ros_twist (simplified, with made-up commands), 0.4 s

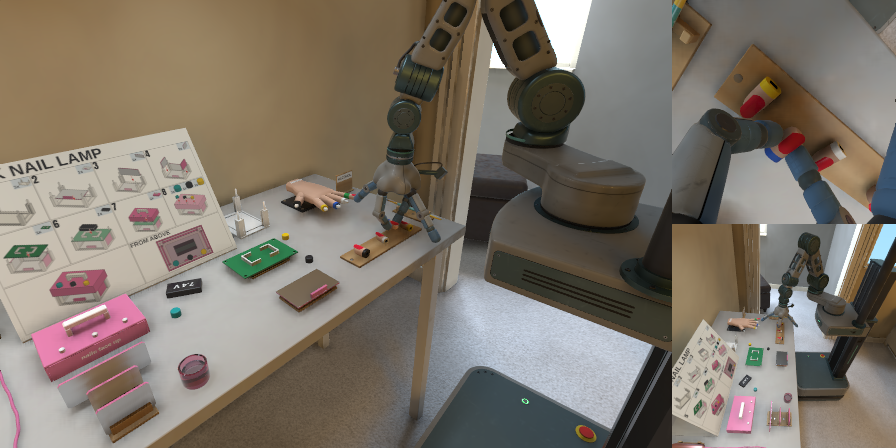R 435 23 37, 7 -1 -100, 15 99 0, 10, tips 0 -15 156, 126 0 136, 0 15 156, -123 0 138. Base. Camera -12 731 468, 59 -66 -46, -75 -66 -3

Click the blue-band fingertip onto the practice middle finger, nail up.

twist: {linear: {x: 0.065, y: 0.031, z: 0.093}, angular: {x: 0.01, y: 0.00, z: 0.00}}
gripper: {position: 0.000}
thumb: {thumb_x: 0.000, thumb_y: 0.000, thumb_z: 0.000}
index: {index_x: 0.000, index_y: 0.000, index_z: 0.000}
middle: {middle_x: 0.000, middle_y: 0.000, middle_z: 0.000}
ring: {ring_x: 0.000, ring_y: 0.000, ring_z: 0.000}
cmd_vel: {linear: {x: 0.000, y: 0.000}, angular: {z: 0.000}}
